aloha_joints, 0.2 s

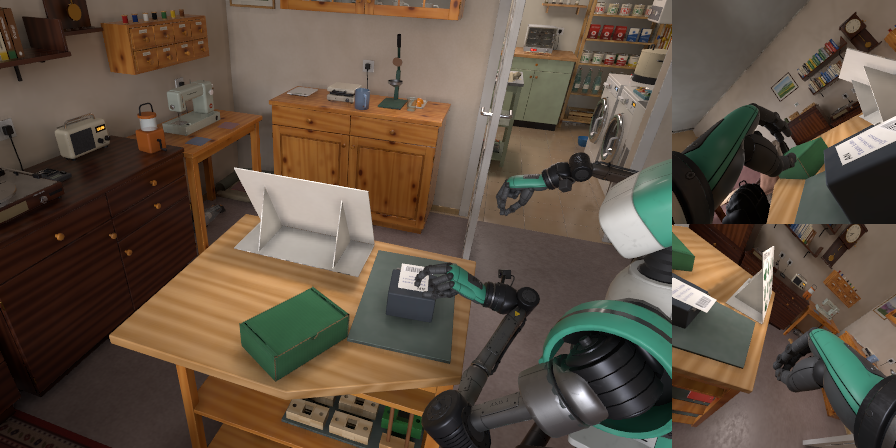R joints 69 104 -46 130 91 -47 18, 455 -335 214, 25 8 -97, 93 27 26, 0, tips 15 41 124, 24 50 125, 6 50 124, -10 41 60, -22 41 54. L joints 45 18 -74 122 -62 -115 66, 456 53 144, 73 43 -53, -45 -28 -85, 26, tips 15 -26 124, 24 -68 126, 6 -67 125, -10 -40 66, -21 -39 59. Torso joints 231. Base. Camera 35 822 791, 59 -64 -49, -72 -70 3
[0.781, 0.309, -1.291, 2.134, -1.089, -2.006, 1.158, 0.27, 0.015, -0.026, 0.124, 0.024, -0.068, 0.126, 0.006, -0.067, 0.125, -0.010, -0.040, 0.066, -0.021, -0.039, 0.059, 1.203, 1.810, -0.808, 2.264, 1.583, -0.824, 0.308, 0.00, 0.015, 0.041, 0.124, 0.024, 0.050, 0.125, 0.006, 0.050, 0.124, -0.010, 0.041, 0.060, -0.022, 0.041, 0.054, 0.231, 0.000, 0.000, 0.000]

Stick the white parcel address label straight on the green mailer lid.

[0.783, 0.309, -1.267, 2.097, -1.053, -1.976, 1.181, 0.27, 0.015, -0.026, 0.125, 0.024, -0.068, 0.126, 0.006, -0.067, 0.125, -0.010, -0.040, 0.065, -0.021, -0.039, 0.059, 1.181, 1.736, -0.794, 2.215, 1.541, -0.859, 0.318, 0.00, 0.015, 0.044, 0.123, 0.023, 0.048, 0.124, 0.006, 0.048, 0.124, -0.010, 0.040, 0.061, -0.021, 0.041, 0.054, 0.231, 0.000, -0.047, -0.003]
